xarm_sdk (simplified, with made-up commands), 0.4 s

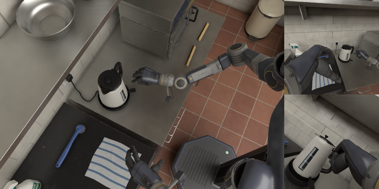R 640 -70 172, 74 25 -62, 59 20 78, 0, tips 21 44 80, 17 48 124, 6 43 74, -10 40 67, -22 39 60. L 395 266 410, 22 -63 -75, -98 -11 -18, 96, tips 15 12 123, 21 -106 124, 4 -106 125, -13 -107 122, -28 -104 102. Camera 342 396 1331, 18 -34 -92, -88 -47 0
right.set_servo_cartesian([640.3, -70.3, 171.7, 128.7, 0.2, 108.6])
right.set_gripper_position(0)
right.move_thumb(21.2, 44.1, 80.3)
right.move_index(17.2, 47.6, 124.5)
right.move_middle(5.9, 43.3, 74.5)
right.move_ring(-9.9, 39.7, 66.7)
right.move_little(-22.3, 39.1, 59.6)
left.set_servo_cartesian([394.9, 266.5, 409.9, -166.2, -39.4, -92.2])
left.set_gripper_position(850)
left.move_thumb(15.0, 12.0, 123.1)
left.move_index(21.1, -105.6, 124.2)
left.move_middle(4.0, -106.2, 125.3)
left.move_ring(-12.6, -106.9, 121.5)
left.move_little(-28.2, -104.4, 102.2)

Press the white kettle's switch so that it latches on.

right.set_servo_cartesian([644.2, -76.8, 85.3, 129.0, 0.0, 106.8])
right.move_thumb(21.2, 44.2, 80.3)
right.move_index(17.1, 47.2, 124.5)
right.move_middle(5.9, 43.3, 74.4)
right.move_ring(-9.9, 39.7, 66.6)
right.move_little(-22.3, 39.1, 59.5)
left.set_servo_cartesian([395.0, 267.0, 409.6, -166.1, -39.4, -92.3])
